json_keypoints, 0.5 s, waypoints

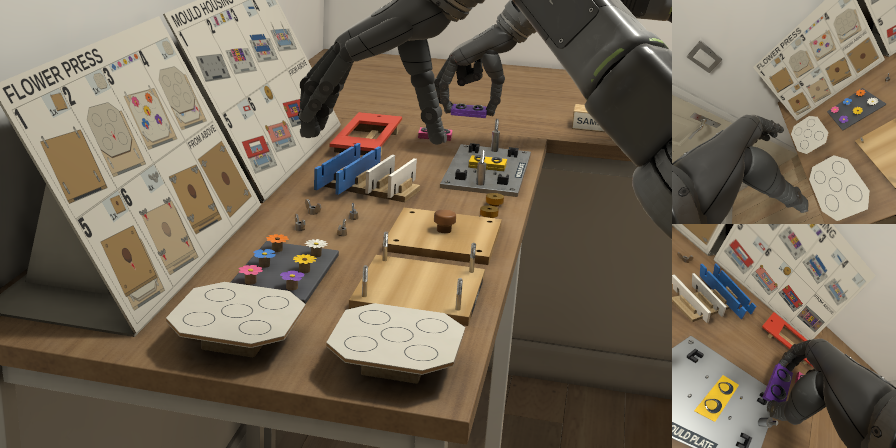R 485 -438 889, 1 -1 -100, 100 1 1, 53, tips 15 12 124, 24 80 125, 7 80 125, -10 42 57, -22 42 52. L 499 306 1059, 0 0 -100, -100 0 0, 96, tips 15 12 123, 21 -106 124, 4 -106 125, -13 -107 122, -28 -104 102. Base. Camera 316 1259 1340, 21 -91 -37, -97 -23 3
{"right": {"points": [484.3, -437.3, 1009.2, 448.8, -438.4, 888.9, 521.8, -437.8, 889.5], "thumb": [14.9, 12.2, 124.3], "index": [23.7, 80.0, 125.4], "middle": [6.6, 80.3, 125.4], "ring": [-10.2, 41.5, 56.7], "little": [-21.7, 41.7, 51.5]}, "left": {"points": [498.8, 305.9, 1178.8, 440.5, 305.9, 1058.9, 556.5, 306.1, 1058.6], "thumb": [15.1, 12.0, 123.1], "index": [21.1, -105.7, 124.2], "middle": [4.0, -106.2, 125.3], "ring": [-12.5, -106.9, 121.6], "little": [-28.1, -104.4, 102.2]}, "base": [0.0, 0.0, 0.000]}

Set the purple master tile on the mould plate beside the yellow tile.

{"right": {"points": [440.8, -410.5, 963.2, 411.6, -410.2, 843.2, 469.9, -411.2, 843.2], "thumb": [15.9, 29.8, 122.2], "index": [22.8, 70.4, 124.3], "middle": [6.4, 71.8, 123.9], "ring": [-10.2, 43.5, 55.7], "little": [-21.7, 41.7, 50.5]}, "left": {"points": [498.9, 306.5, 1178.5, 440.8, 306.5, 1058.5, 556.8, 306.6, 1058.4]}}
